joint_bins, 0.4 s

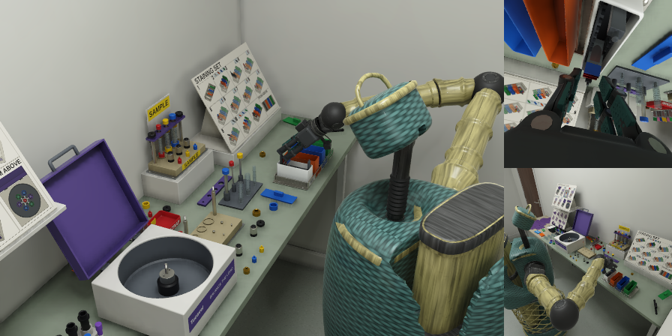R joints 146 66 39 130 -104 -43 46, 687 -266 915, 64 27 -71, -39 92 0, 33. Torso joints 432. Base. Camera -598 977 1922, 66 -55 -52, -65 -76 -2

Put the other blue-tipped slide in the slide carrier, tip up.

134 102 140 120 151 126 134 76 128 128 128 128
